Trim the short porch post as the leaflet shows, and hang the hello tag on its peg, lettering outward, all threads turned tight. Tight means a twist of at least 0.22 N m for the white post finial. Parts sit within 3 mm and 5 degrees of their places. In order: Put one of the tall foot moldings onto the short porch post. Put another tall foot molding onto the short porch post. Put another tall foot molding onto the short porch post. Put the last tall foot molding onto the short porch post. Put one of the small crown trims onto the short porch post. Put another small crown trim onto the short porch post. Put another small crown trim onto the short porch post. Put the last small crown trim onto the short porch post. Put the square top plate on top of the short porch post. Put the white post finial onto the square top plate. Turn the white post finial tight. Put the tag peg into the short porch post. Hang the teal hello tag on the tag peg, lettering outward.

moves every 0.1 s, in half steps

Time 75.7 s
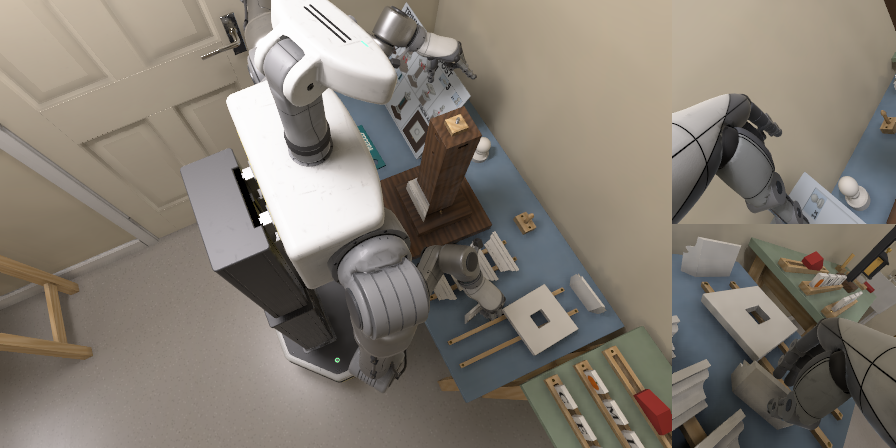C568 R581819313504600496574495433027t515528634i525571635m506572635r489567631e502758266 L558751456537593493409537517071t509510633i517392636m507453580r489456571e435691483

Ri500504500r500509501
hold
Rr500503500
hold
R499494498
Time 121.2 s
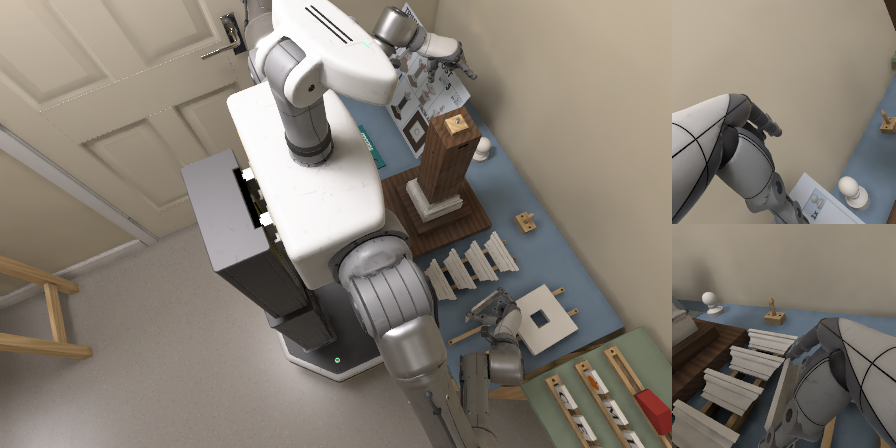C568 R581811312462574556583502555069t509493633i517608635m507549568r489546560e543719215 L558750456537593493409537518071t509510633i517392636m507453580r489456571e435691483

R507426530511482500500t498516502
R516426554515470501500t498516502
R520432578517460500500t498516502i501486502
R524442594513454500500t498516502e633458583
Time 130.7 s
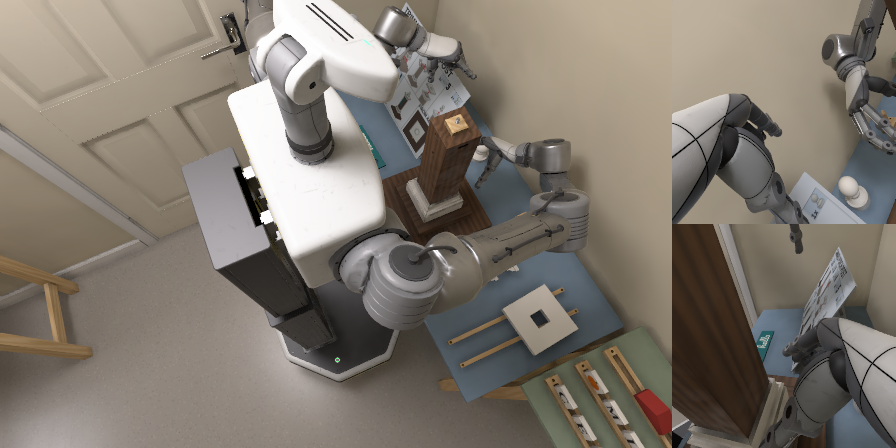C568 R571784404436573476466502594104t509490633i525610635m506612635r489612631e589699328 L558751456537593493409537517071t509510633i517392636m507453580r489456571e434691483

R510516469511510496500t501508501i500496500m500490500r500493500
R520534444518518491500t502510500i500494499m500488500r500490500
R527550418525526487500t502510500i501495499m500489500r500490500
R527558400528534483500t502510500m500489500r500490500
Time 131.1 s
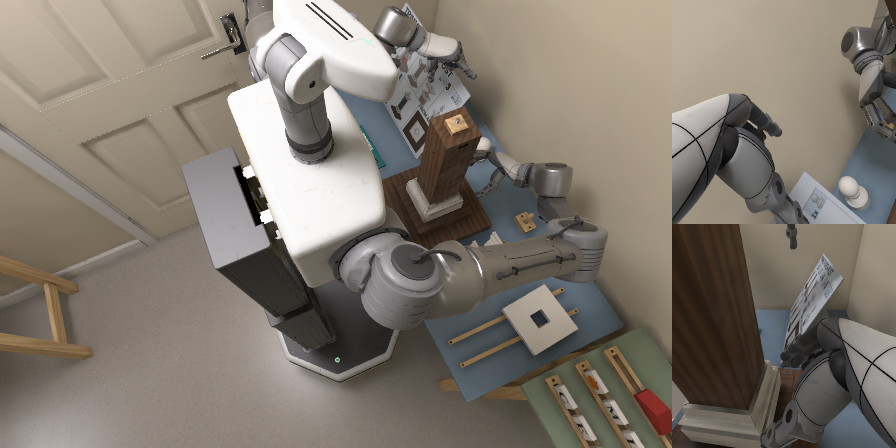C568 R575791395439579493478492597083t511502634i524602636m506599635r489602631e594702310 L558751456537593493409537518071t509510633i517392636m507453580r489456571e434691483

R521560394526540478500t502510500i500495499m500489500r500490500
R511554396520542473500t502510500i500492499m500495500r500489500
R500544402514544474500t501504500i500490500m500495500r500495500
R490536410507544472500t501504500i500495500m500496500r500495500
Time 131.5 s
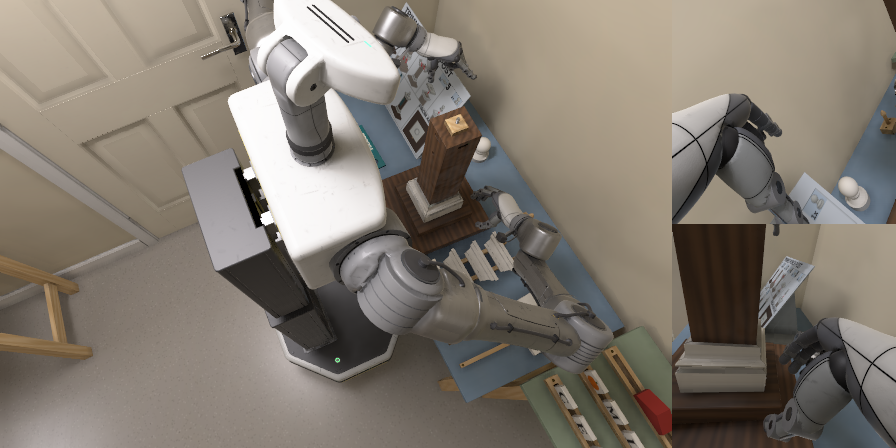C568 R579803375457588521505479598062t512513634i525593635m506589635r489590631e589714272 L558750456537593493409537518071t509510633i517392636m507453580r489456571e434691483

R480528418502542471500i500494500
R472524425497542469500t499500500i500499500m501500500
R466520430493544469500t500505500i500496500m500498500
R461514435490544467500t500501500i500498500m500499500
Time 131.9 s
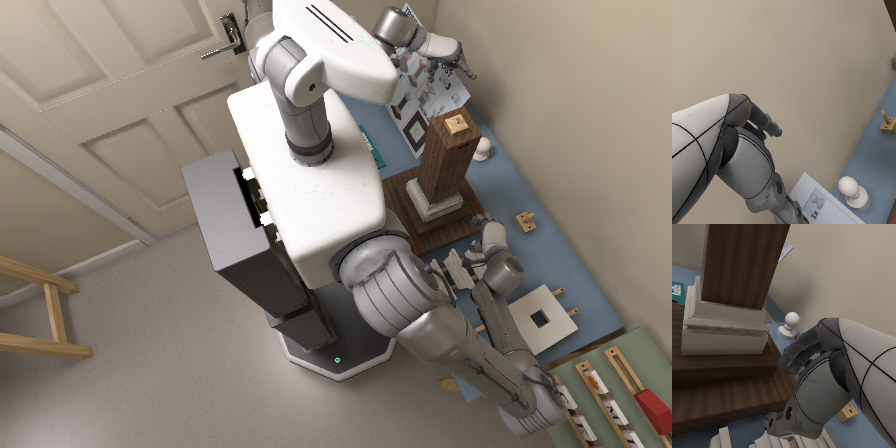C568 R575809359485595528530478593057t513515634i525588635m507586635r489587631e568726245 L558750456537593493409537518071t509510633i517392636m507453580r489456571e434691483

R456512444486544467500t500504500i500497500
R452510451483544466500t500499500i500499500m500501500
R451508460481542466500e391554489
R450508467478540470500
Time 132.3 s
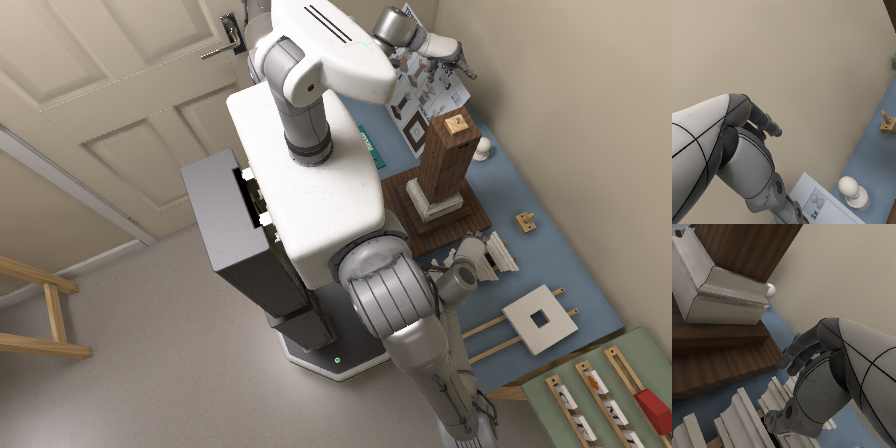C568 R568811347515598516553479582053t513516634i525586635m506586635r489587631e543738236 L558750456537593493409537518071t509510633i517392636m507453580r489456571e435691483

R451510476476540470500
R450512480474540471500
R451512484473538472500
R452514490471538472500
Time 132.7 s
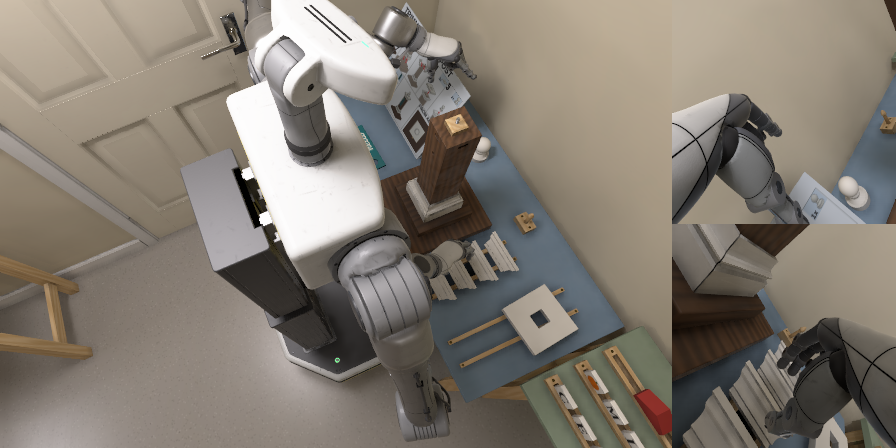C568 R560812341534594494569480570054t513516634i525586635m506586635r489587631e523749243 L558751456537593493409537517071t509510633i517392636m507453580r489456571e435691483

R452518496469538473500
R455520504468538476500
R459524509465538481500e437534613
R464524513467536485500
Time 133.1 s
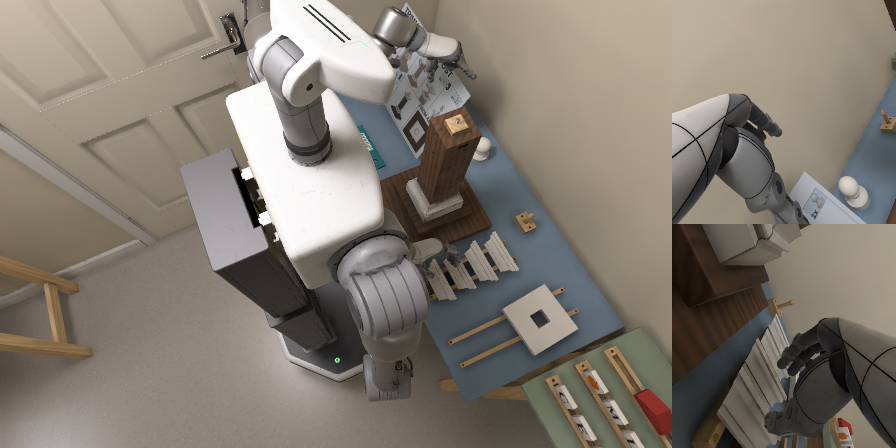C568 R550817339544580459584481551054t513516634i525586635m506586635r489587631e507757262 L558751456537593493409537517071t509510633i517392636m507453580r489456571e435691483

R473520514472528489500
R481516511481518494500
R489508506490508497500
hold
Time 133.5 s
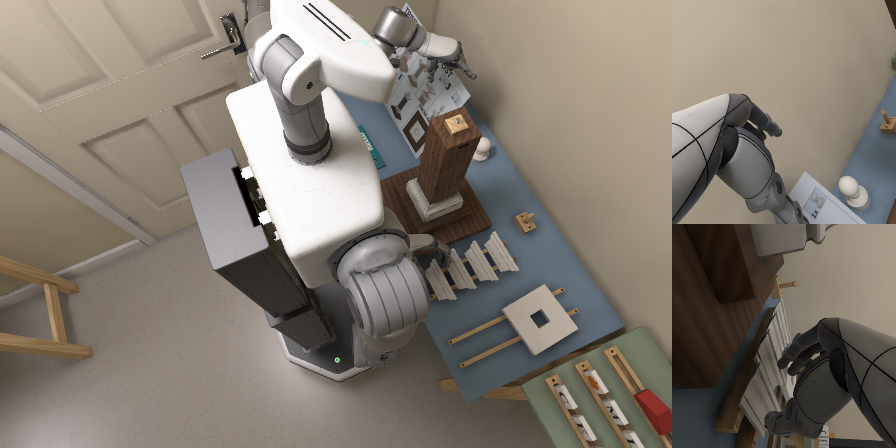C568 R546820340541570441590482541054t513516634i525586635m506586635r489587631e501759277 L558751456537593493409537517071t509510633i517392636m507453580r489456571e435691483

hold
hold
hold
hold
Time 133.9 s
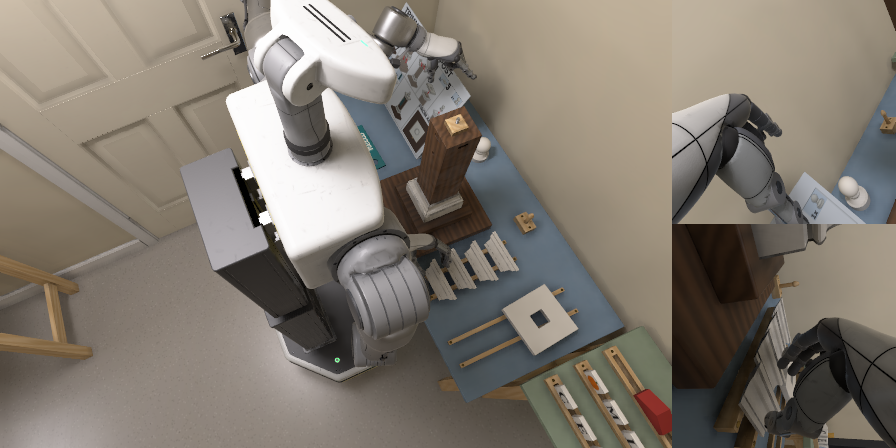C568 R546820340541570441589482541054t513516634i525586635m506586635r489587631e501759277 L558751456537593493409537517071t509510633i517392636m507453580r489456571e435691483

R499500503
hold
hold
hold
R503506490
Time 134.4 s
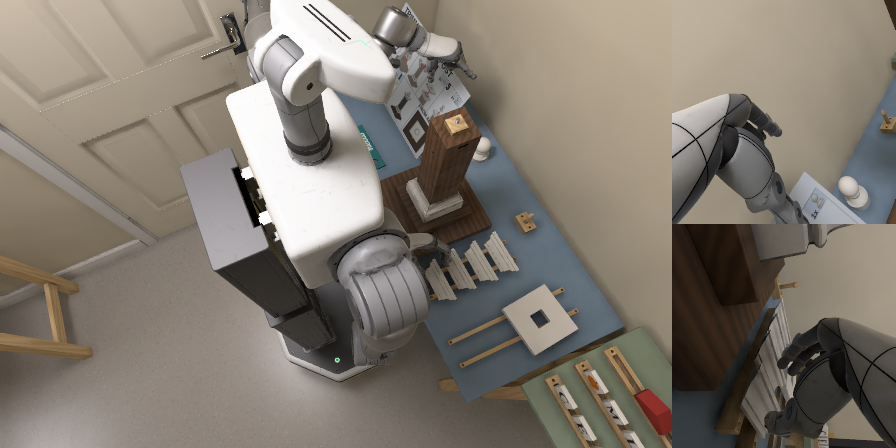C568 R546820341541570441589482541054t513516634i525586635m506586635r489587631e501759278 L558751456537593493409537517071t509510633i517392636m507453580r489456571e435691483

R506514483502502499500
R509524473
R512530468
R514532467
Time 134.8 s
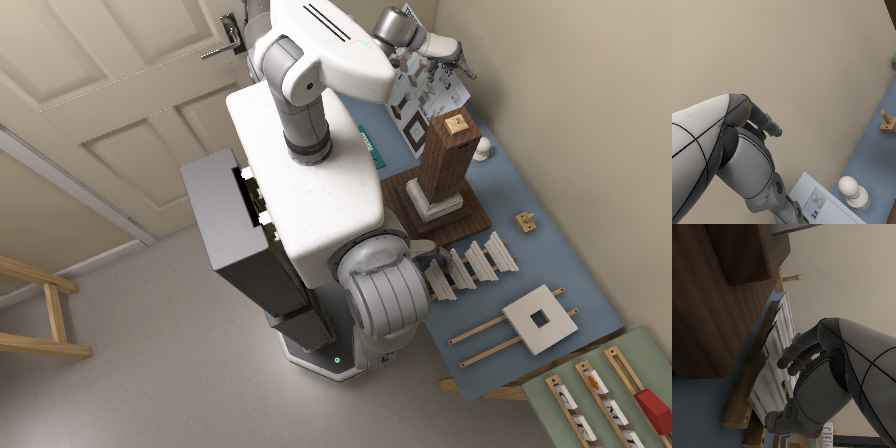C568 R548825336540570441590482540054t513516634i525586635m506586635r489587631e502759275 L558751456537593493409537517071t509510633i517392636m507453580r489456571e435691483

R511530471
R507520478
R503512486
hold
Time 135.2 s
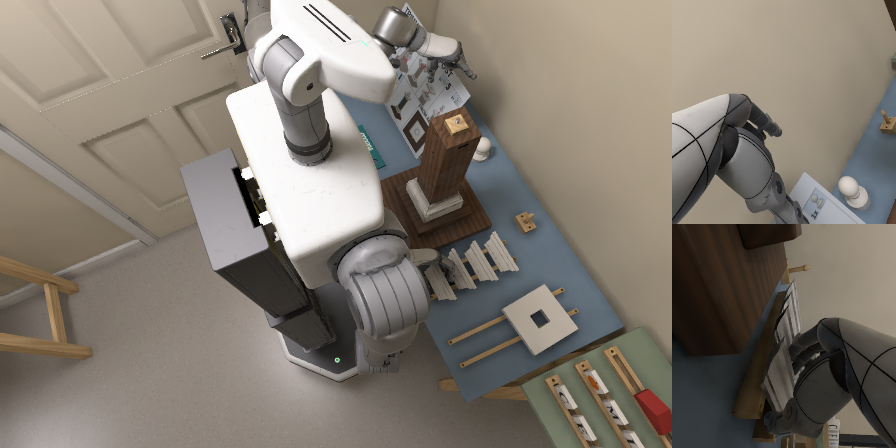C568 R550829332540570441590482540054t513516634i525586635m506586635r489587631e503759273 L558751456537593493409537517071t509510633i517392636m507453580r489456571e435691483

hold
Rt500502500i500498500m500498500r500498500
R501500497t501505500i500495500m500495500r500495500
Ri500495500r500495500
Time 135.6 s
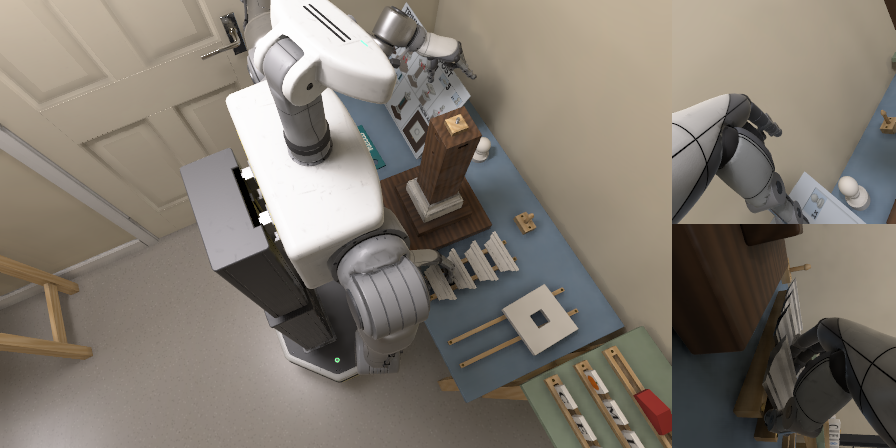C568 R550830331540570441590482540048t513519634i525583635m506583635r489584632e503759273 L558751456537593493409537517071t509510633i517392636m507453580r489456571e435691483

Rt501504500i500495500m500495500r500495500
Rt501504500i500495500m500495500r500495500
Rt500499500i500499500m500499500r500494500
Rt500508499i500497499m500499499
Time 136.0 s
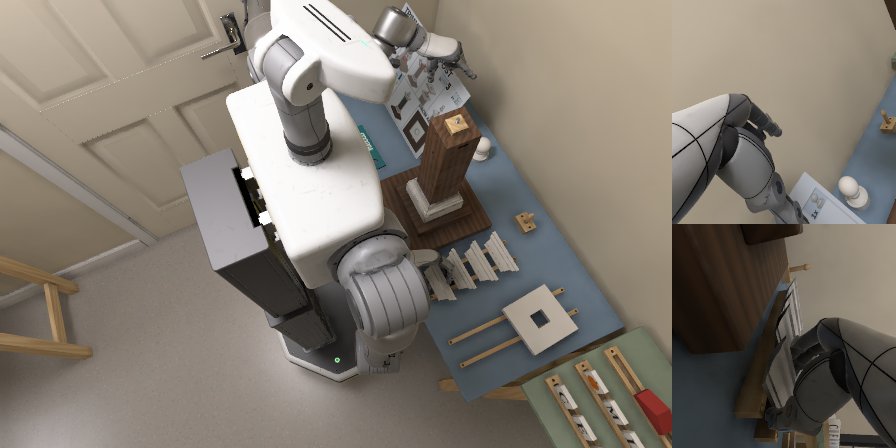C568 R550830331540570441590482540044t513520634i525579635m506581636r489577632e503759273 L558751456537593493409537517071t509510633i517392636m507453580r489456571e435691483

Rt501517497i499493499m500497499
Rt502522495i499490498m500494498
Rt501520496
Rt501520495i499487497m500491498r500495499
Rt501520495
Rt501520495
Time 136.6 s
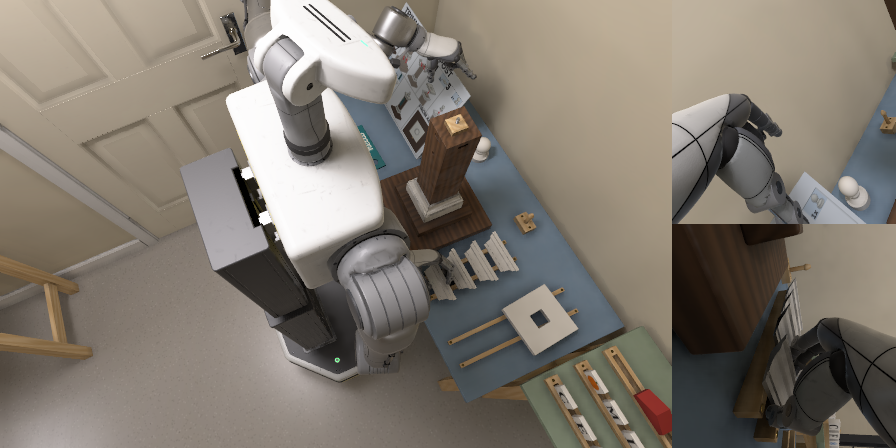C568 R550830331540570441590482540040t514523634i525578635m507580635r489577632e503759273 L558751456537593493409537517071t509510633i517392636m507453580r489456571e435691483

Rt501521495
Rt501521495m500493498
Rt501521495
R499500496t501521495
Rt501521495
Rt501521495
Rt501521495
Rt501521495
R499494498t501521495
R499486498t501521495
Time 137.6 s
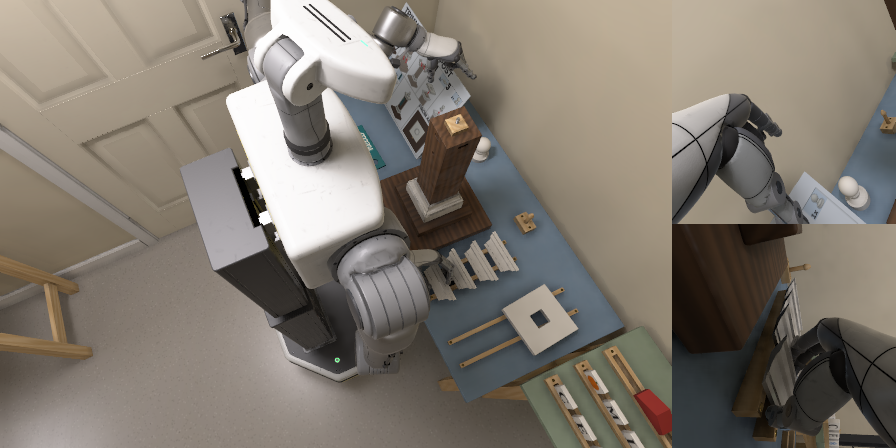C568 R550829331540570441590482540040t514522634i525577635m507580635r489576632e503759273 L558751456537593493409537517071t509510633i517392636m507453580r489456571e435691483

R501470497t501521495
R501454497t501521495
R508440499505494502500t501521495e513496465
R523428500513486506500t501521495e530490442
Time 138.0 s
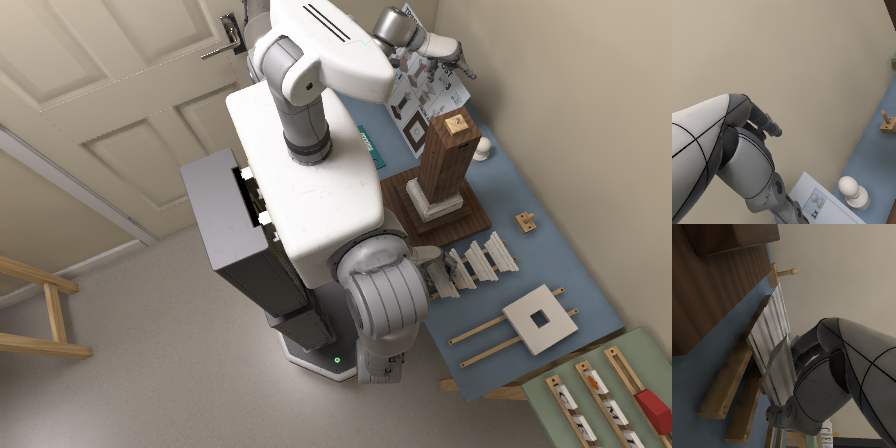C568 R552819332541572445589482542040t514522634i525577635m507580635r489576632e503758268 L558751456537593493409537517071t509510633i517392636m507453580r489456571e435691483

R545424501521478511500t501521495
R562422501529470515500t501521495
R571420502535464513500t501521495i499489498
R573414503538462512500t501521495e589448399
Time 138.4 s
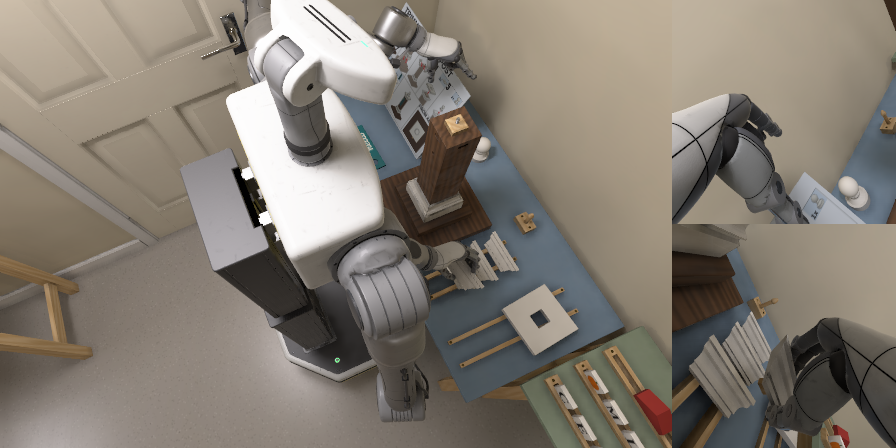C568 R565802333542586472579480558040t514522634i525577635m507580635r489576632e515752249 L558751456537593493409537518071t509510633i517392636m507453580r489456571e435691483

R573410503541462513500t500521495e596434401
R573404503541464513500t500521495e595422405
R571400502542464510500t500521495e589412412
R566396501541466508500t500521495e579406418
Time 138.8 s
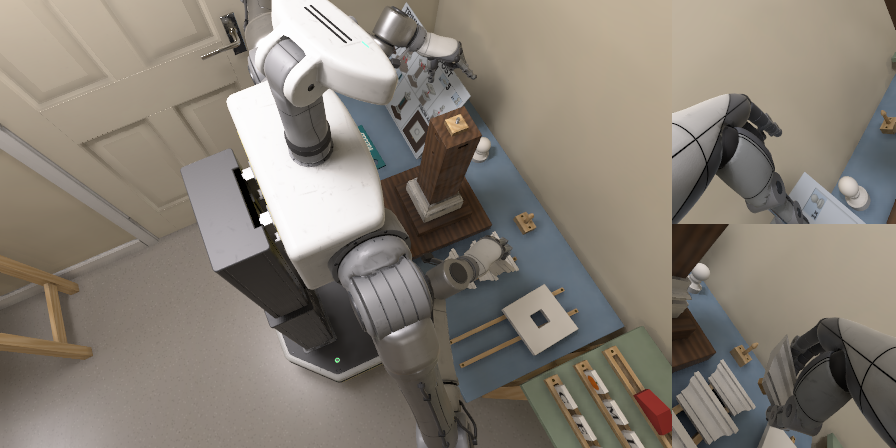C568 R578785336538592504566469568040t514522634i525577635m507580635r489576632e535737229 L558751456537593493409537518071t509510633i517392636m507453580r489456571e435691483

R559396498541468508500t500521495e560406427
R550398497541470506500t500521495
R543400495539470503500t500521495
R535402491537472501500t500521495
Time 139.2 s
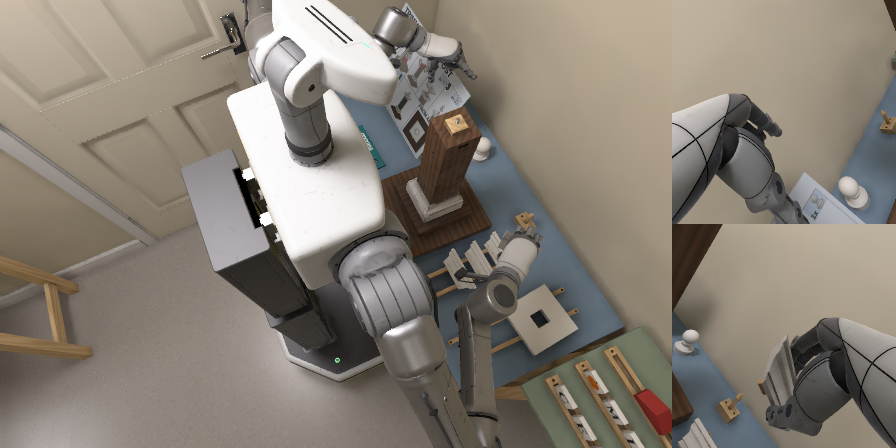C568 R589763337530588538552452571040t514522634i525577635m507580635r489576632e543719216 L558751456537593493409537518071t509510633i517392636m507453580r489456571e435691483

R526402490537474501500t500521495
R519404487539474501500t500521495
R513404483539474501500t500521495
R505400479540476498500t500521495
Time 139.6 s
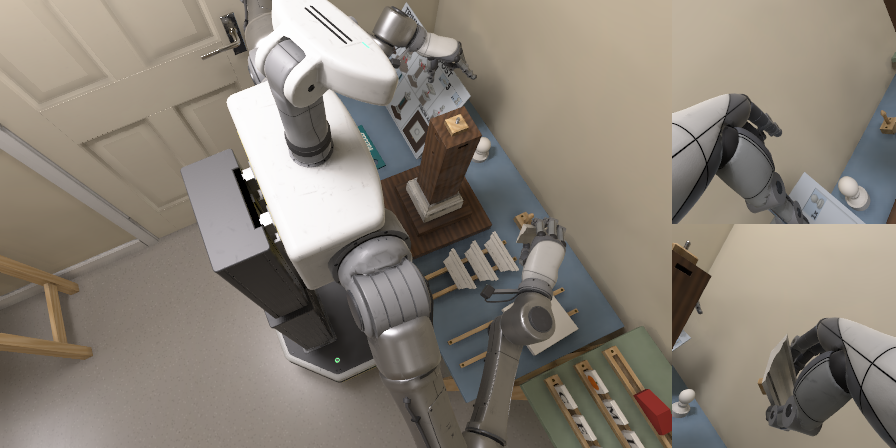C568 R593742336519574564538434565040t514522634i525577635m507580635r489576632e537716210 L558750456537593493409537518071t509510633i517392636m507453580r489456571e435691483

R497396475542476497500t500521495
R488394473544474497500t500521495
R483404472542476497500t500521495e468534516
R485426476533480498500t500521495
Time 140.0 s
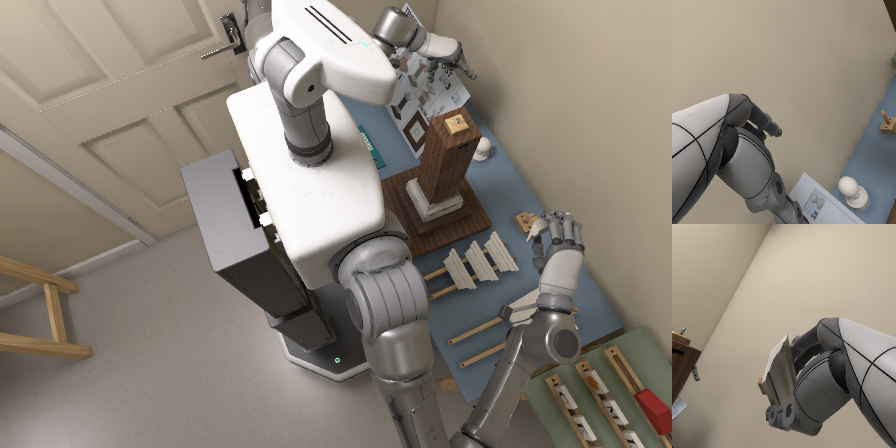C568 R590719332506552585526417549040t514522634i525577635m507580635r489576632e529721211 L558750456537593493409537518071t509510633i517392636m507453580r489456571e435691483

R489454483523488500500t500521495
R495480491t500521495
R499496498504498500500t500521495
Rt500521495
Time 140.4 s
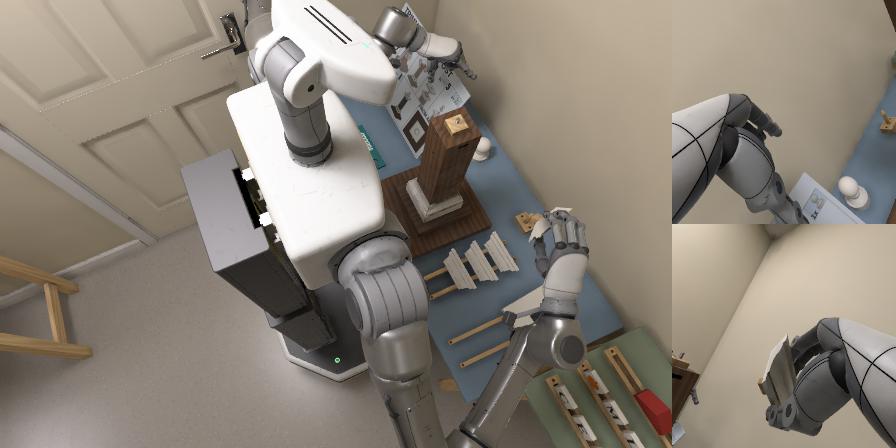C568 R588712330501543590523412541040t514522634i525577635m507580635r489576632e527723212 L558750456537593493409537518071t509510633i517392636m507453580r489456571e435691483

Rt500521495
Rt500521495 B499498503
Rt500521495 B496494512
Rt500521495 B492487525
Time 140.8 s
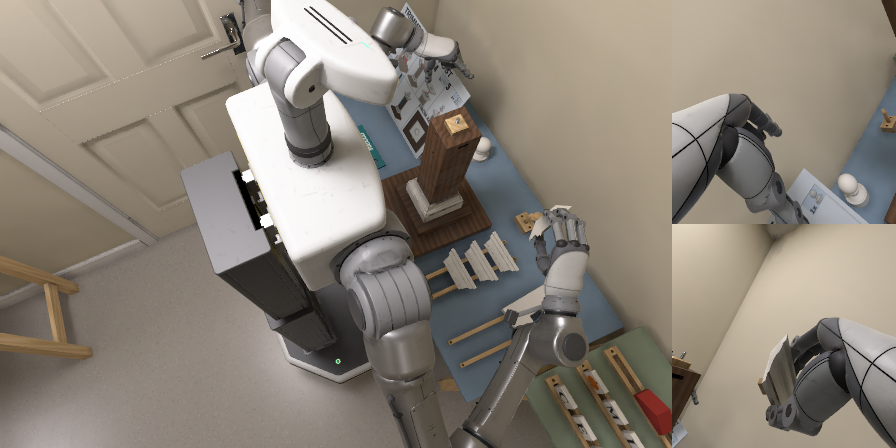C568 R588712332499543590522412542040t514522634i525577635m507580635r489576632e529723212 L555751457537593494408537515071t509510633i517392636m507453580r489456571e432691482

Rt500521495 B487479538
R497498491t500521495 B483473550
Rt499521495 B481468560
Rt499521495 B479463568
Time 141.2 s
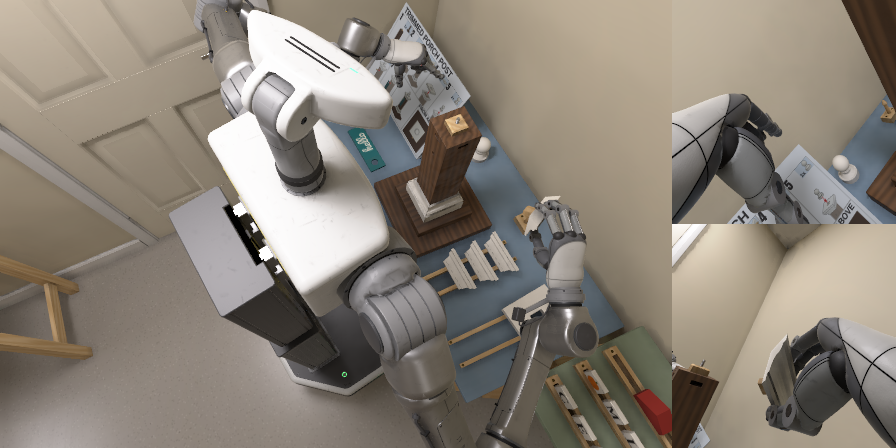C568 R586712335487543590516412544040t514522634i525577635m507580635r489576632e543723209 L537750455537593499407537503071t509510633i517392636m507453580r489456571e410691463

Rt499521495 B477460574
Rt499521495 B476458577
Rt499521495 B476458577
Rt499521495 B477459574
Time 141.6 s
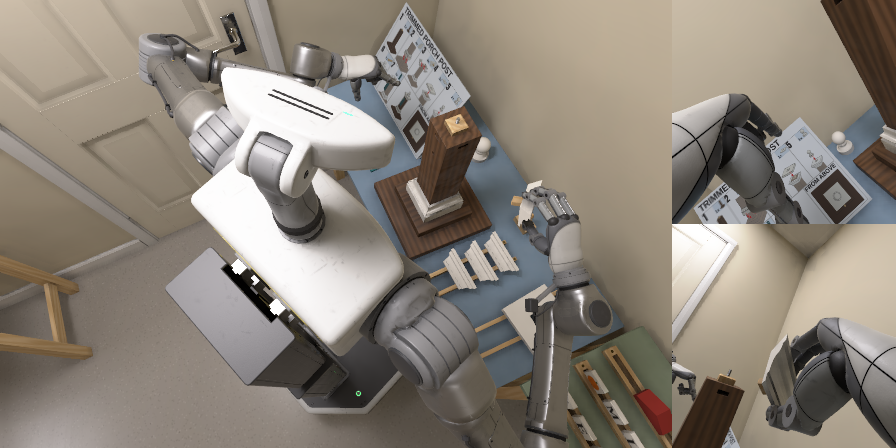C568 R580712342465543584504412547040t514522634i525577635m507580635r489576632e568723210 L503750446537593508409537480071t509510633i517392636m507453580r489456571e382691427

Rt499521495 B478462570
Rt499521495 B480466563
Rt499521495 B483471554
Rt499521495 B487477542
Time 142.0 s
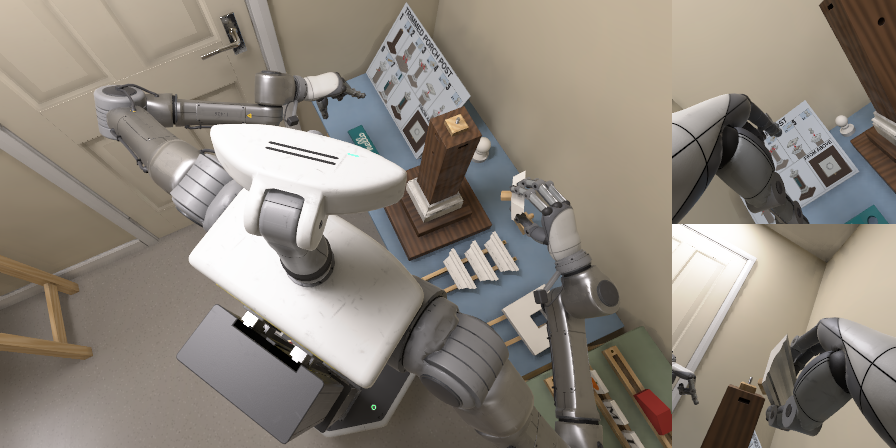C568 R576712346451542576496412547040t514522634i525577635m507580635r489576632e588723214 L482750435534593515414537464071t509510633i517392636m507453580r489456571e365691393

Rt499521495 B490484530
Rt499521495 B494492517
Rt499521495
Rt499521495
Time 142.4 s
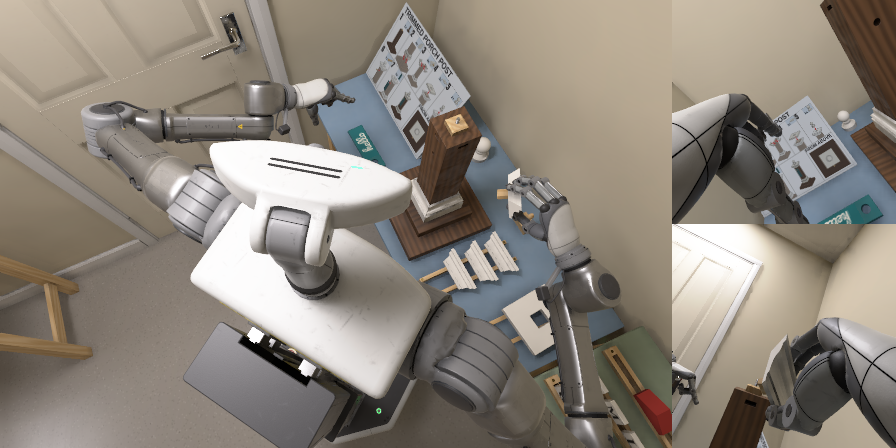C568 R575712347448543574494412547040t514522634i525577635m507580635r489576632e594723216 L476750432534593516416537461071t509510633i517392636m507453580r489456571e360691382

Rt499521495m499493498
Rt499521495
Rt499521495
Rt499521495
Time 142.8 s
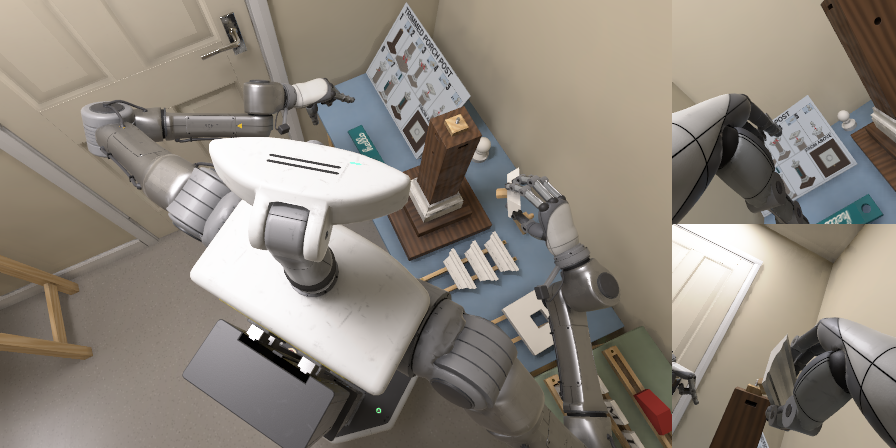C568 R574712347448543574494412547040t514522634i525577635m506580635r489576632e594723216 L476750432534593516416537461071t509510633i517392636m507453580r489456571e360691382

Rt499521495
Rt499521495r501495499
Rt499521495
Rt499521495m500493499
Rt498521495
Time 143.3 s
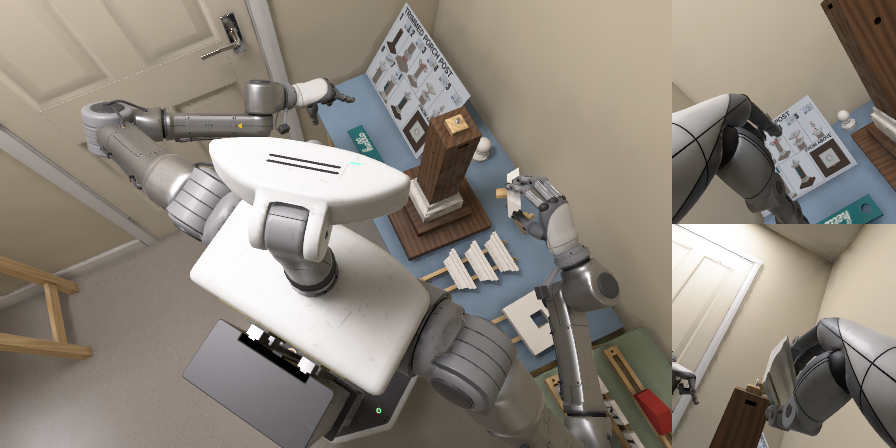C568 R574712347448543574494412547040t514522634i525577635m506580635r489576632e594723216 L476751432534593516416537461071t509510633i517392636m507453580r489456571e360691382

R499506496t498521495e501508502 L499506498e501508502
R499518498t498521495e501520502 L499518498e501520502
R499532498t498521495e501534502 L499532498e501534502
R499544498t498521495e499542503 L499544498e502544499
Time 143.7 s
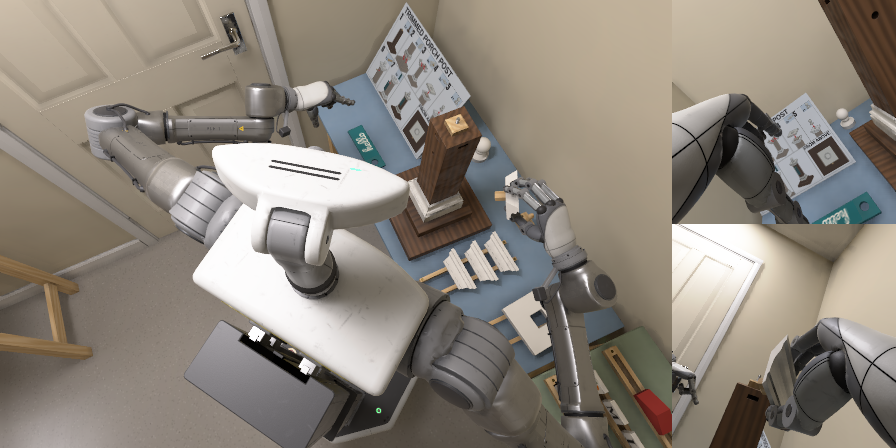C568 R574716347448543574494412547040t514522634i525577635m506580636r489576632e593727216 L476755432534593516416537461071t509510633i517392636m507453580r489456571e360695382

R499552498t498521495e496546501 L499550498e502552499
R499546498t498521495e499544503 L499546498e502546499
R499540498t498521495e501542502 L499540496e501542502
R499538498t498521495e503540501 L499538498e501540502
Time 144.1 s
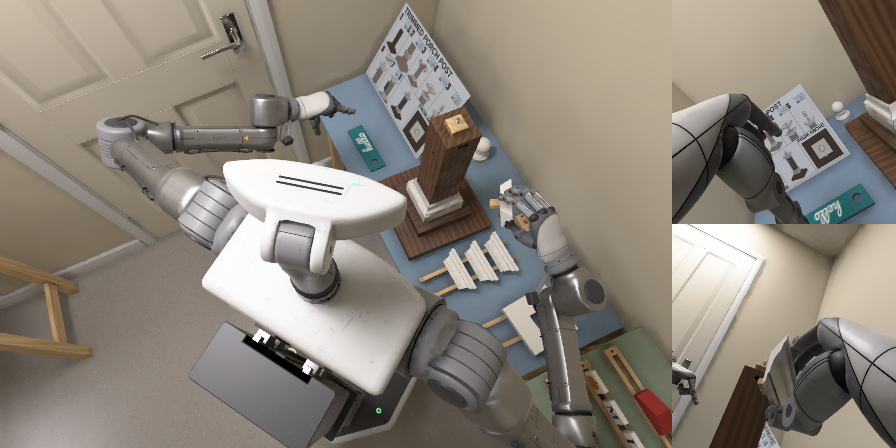C568 R574727347448543574494412547040t514522634i525577635m506580636r489576632e593737216 L476765432534593516416537461071t509510633i517392636m507453580r489456571e361705381

R499538498t498521495e503540501 L499538498e501540502
R501538497t498521495e503540501 L499538498e501540502
R501540497t498521495e501542502 L499540498e501542502
R499542496t498521495e501542502 L499540498e501542502
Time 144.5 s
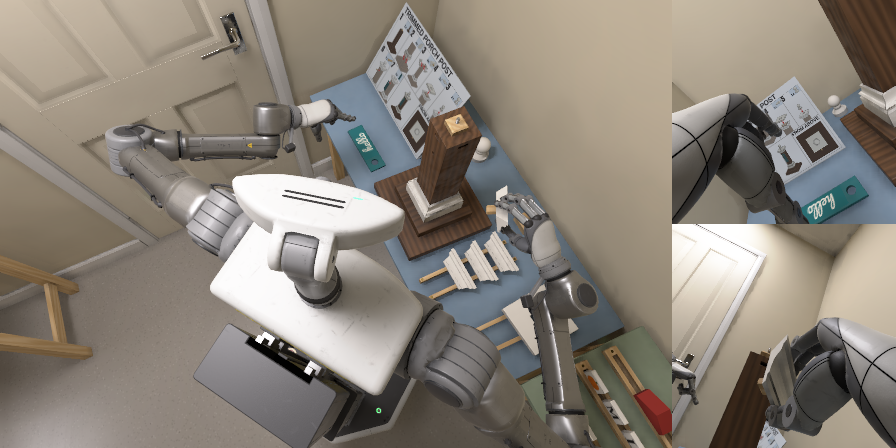C568 R575735347448543574494412547040t514522634i525577635m506580636r489576632e593745216 L476774432534593516416537461071t509510633i517392636m507453580r489456571e361714381

R499542496t498521495e501542502 L499540498e501542502
R499540498t498521495e501542502 L499540498e501542502
R499534498t498521495e503540503 L499534498e501538502
R499524498t498521495i499490498e507534502 L499524498e500528504
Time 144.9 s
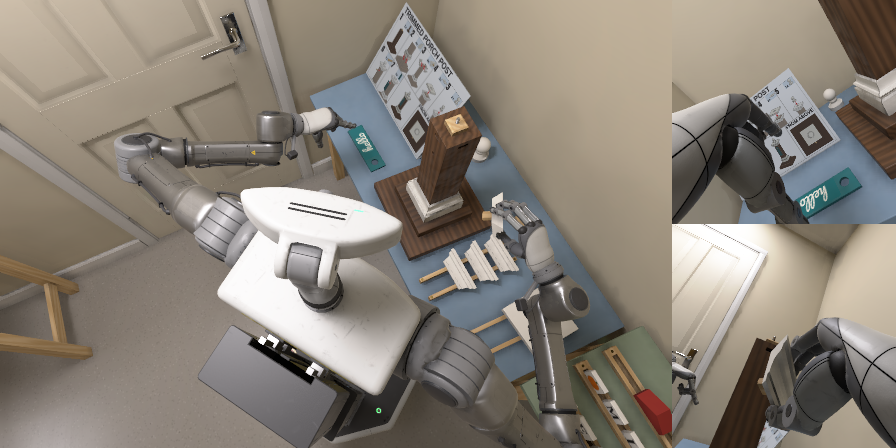C568 R575743347448543574494412547040t514522634i525577635m506580636r489576632e593754216 L476782432534593516416537461071t509510633i517392636m507453580r489456571e360723381

Rt498521495
Rt498521495
Rt498521495m500493498
Rt498521495
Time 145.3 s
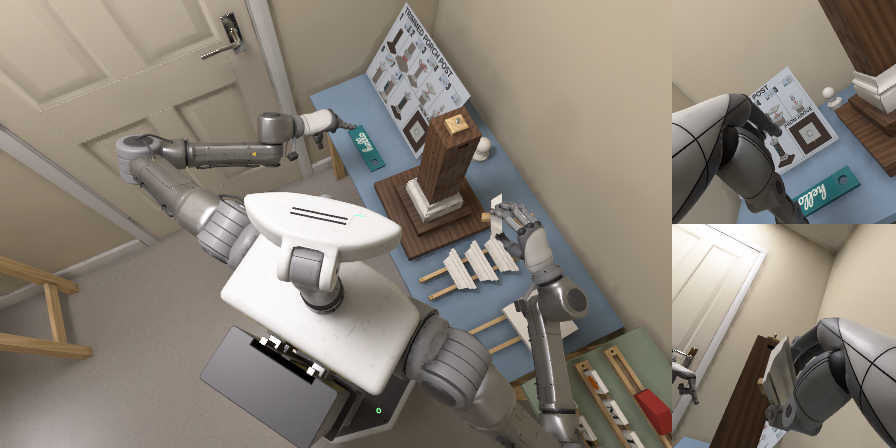C568 R575745347448543574494412547040t514522634i525577635m506580636r489576632e594756216 L476783432534593516416537461071t509510633i517392636m507453580r489456571e360724382

Rt498521495
R501498502t498521495
R503492520507492506500t498521495
R508484544511484513500t498521495
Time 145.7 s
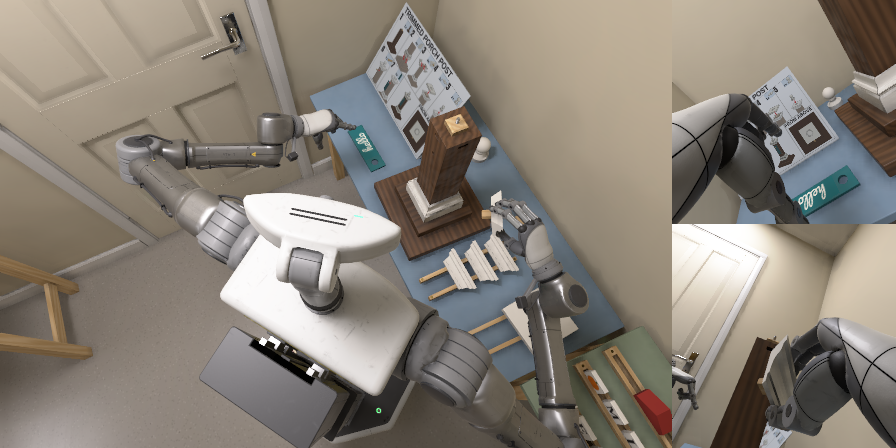C568 R575744350444539573495410544040t514522634i525577635m506580636r489576632e594758219 L476784432534593516416537461071t509510633i517392636m507453580r489456571e360724382

R516476573518476519500t498521495
R522468594523470521500t498521495
R522460605526468525500t498521495
R518456606526466525500t498521495
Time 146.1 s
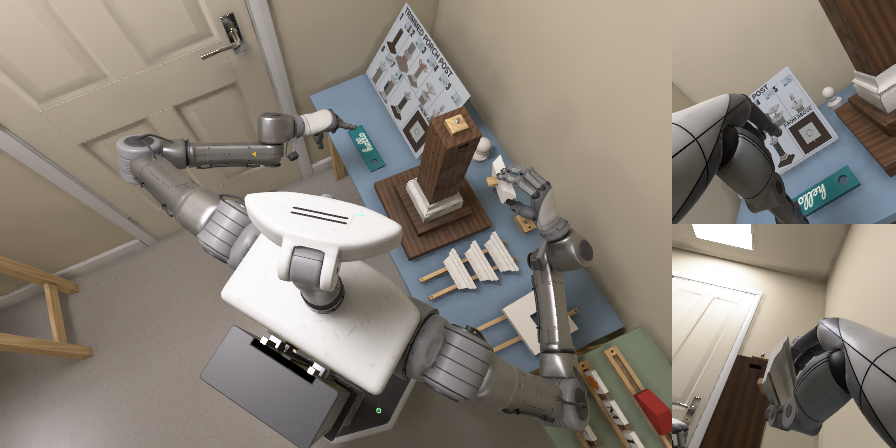C568 R579736370424515563503404527040t514522634i525577635m506580636r489576632e601765247 L476784432534593516416537461071t509510633i517392636m507453580r489456571e360724382

R509456605527466522500t497521495
R497458603527468522500t497521495
R483464594524472519500t497521495
R473472582520478514500t497521495
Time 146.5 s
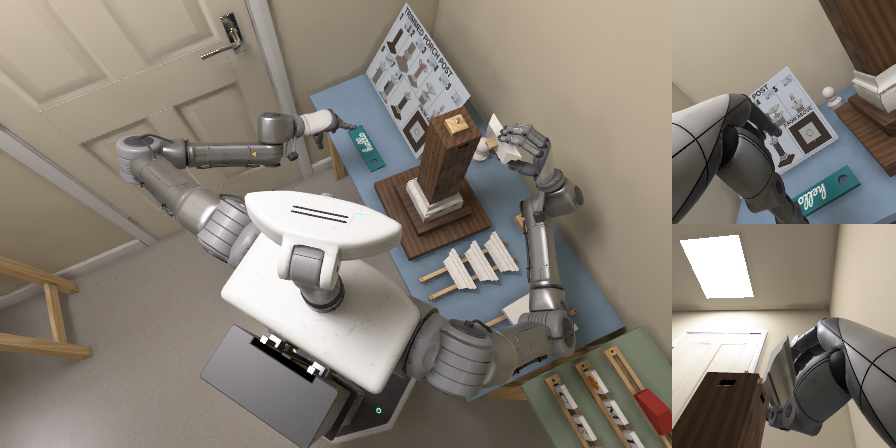C568 R577728391410492544514401510040t514522634i525577635m506580636r489576632e600765284 L476784432534593516416537461071t509510633i517392636m507453580r489456571e360724382

R471482566514486508500t497521495
R472490551506494504500t497521495
R477494536503498501500t497521495
R484498525t497521495
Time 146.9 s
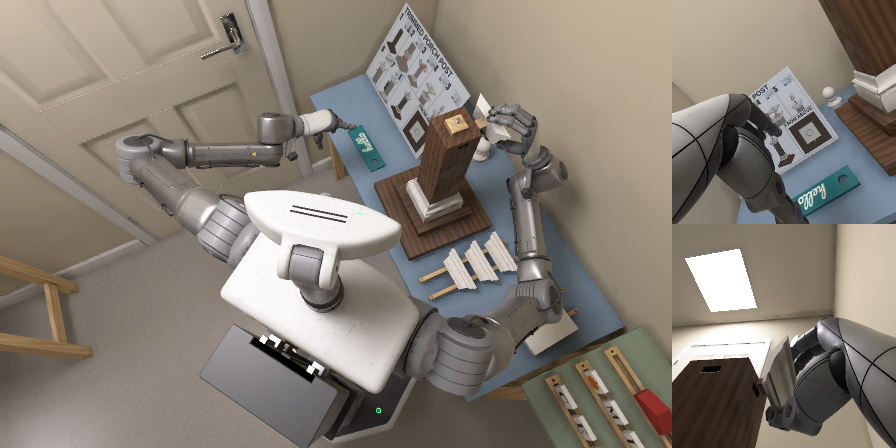C568 R571726402408487538516401506040t514522634i525577635m506580636r489576632e595762301 L476784432534593516416537461071t509510633i517392636m507453580r489456571e360724382

R494498513t497521495
Rt497521495
Rt497521495
R500500496t497521495
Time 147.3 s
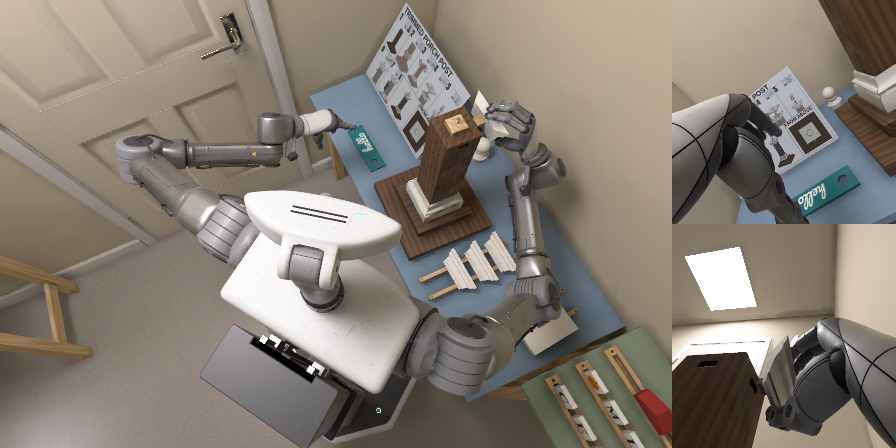C568 R571726403409487538516401506040t514522634i525577635m506580636r489576632e595762303 L476784432534593516416537461071t509510633i517392636m507453580r489456571e360724382

Rt497521495
Rt497521495
R500498496t497521495
R500498494500502500500t497521495
R497498491t497521495
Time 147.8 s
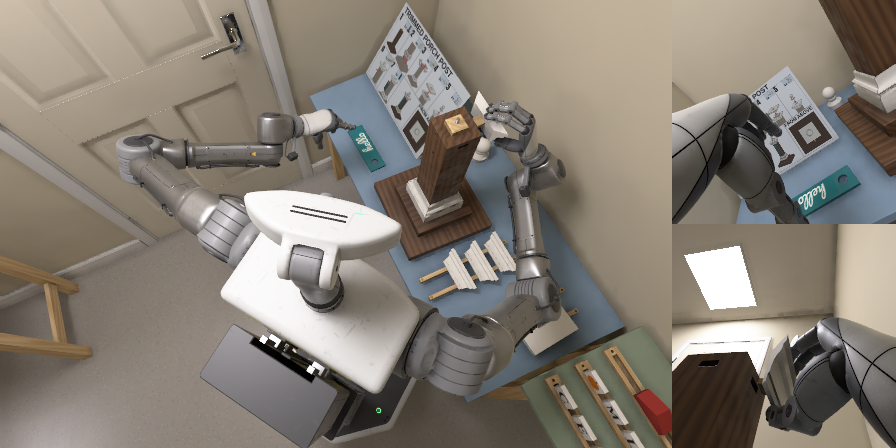C568 R570726403409488539516401506040t514522634i525577635m506580636r489576632e595762302 L476784432534593516416537461071t509510633i517392636m507453580r489456571e360724382

R494496489503502501500t497521495
R493496492t497521495e489510500
R491498493t497521495
R491500493t497521495
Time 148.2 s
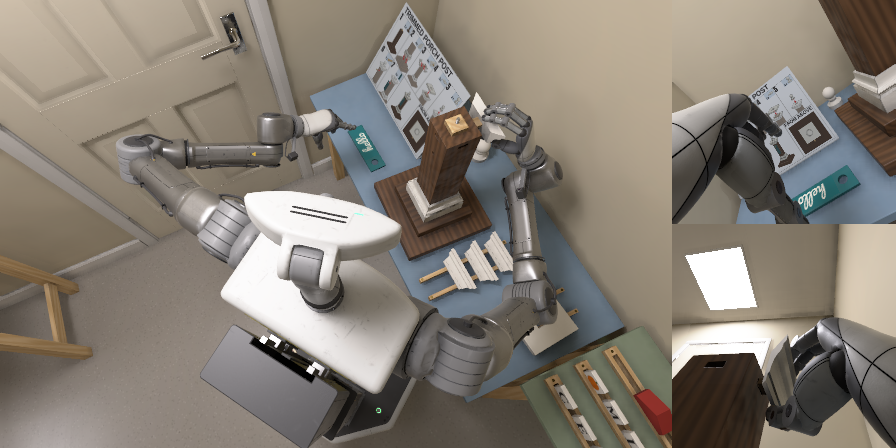C568 R569726401409487540516401505040t514522634i525577635m506580636r489576632e593764301 L476784432534593516416537461071t509510633i517392636m507453580r489456571e360724382

R493498494t497521495
R496498495t497521495
Rt497521495
Rt497521495
Rt497521495
Rt497521495i500490498
Rt497521495
Rt497521495
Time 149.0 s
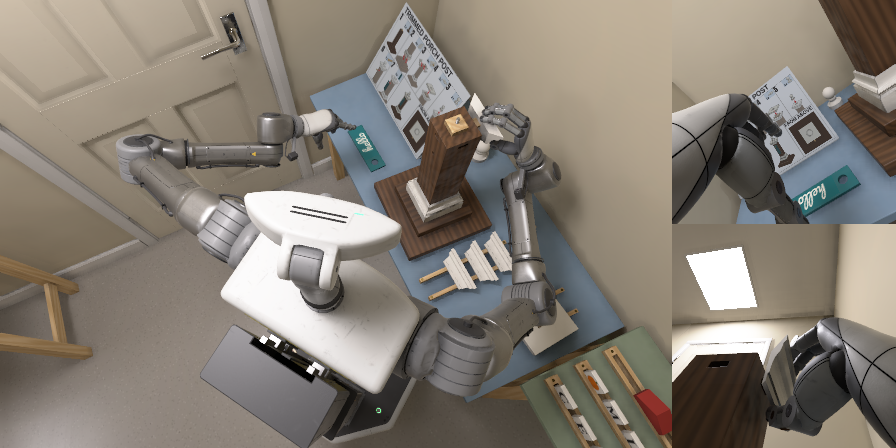C568 R568726401409487540516401505040t514522634i526577635m507580636r489576632e593765300 L476784432534593516416537461071t509510633i517392636m507453580r489456571e360724382

R500498496t497520495
Rt497520495
Rt497520495i499491498
Rt497521495
Rt497521495
Rt497521495
R498498494t497521495
R496498495t497521495
R493498494t497521495
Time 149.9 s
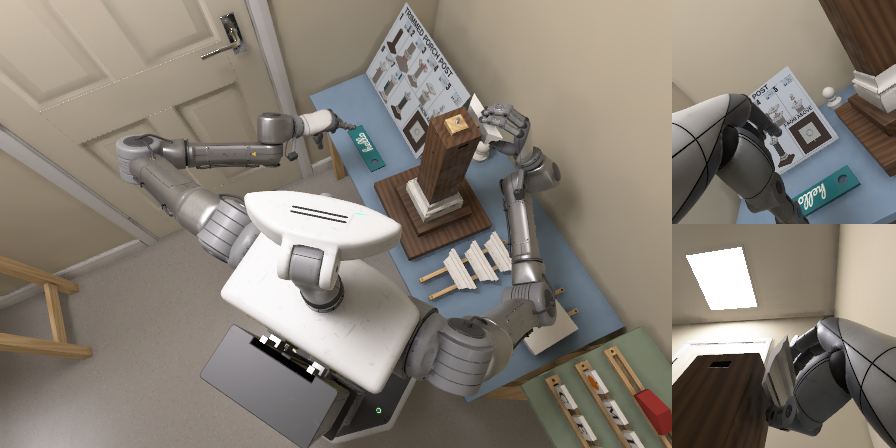C568 R567726401409487540516401505040t514522634i526577635m507579635r489576632e593765300 L476784432534593516416537461071t509510633i517392636m507453580r489456571e360724382

R491498493t497521495
R493498492t497521495
R495498493t498516497i499493499m500495499r500496499
Rt499505499i500498499m500498499r500499500
